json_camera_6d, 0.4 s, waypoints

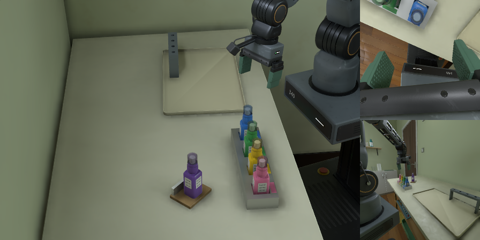R 215 -122 1632, -8 86 51, -65 -43 63, 94. Base. Camera 1082, -3 -81 -58
{"arm": {"position": [0.215, -0.122, 1.632], "rotation": [-0.755, 0.280, -0.593, -0.651, -0.428, 0.627], "gripper": 0.094}, "base": [0.000, 0.000, 0.000]}

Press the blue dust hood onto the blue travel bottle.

{"arm": {"position": [0.214, -0.121, 1.632], "rotation": [-0.755, 0.281, -0.592, -0.651, -0.428, 0.627], "gripper": 0.094}, "base": [-0.018, 0.000, 0.009]}
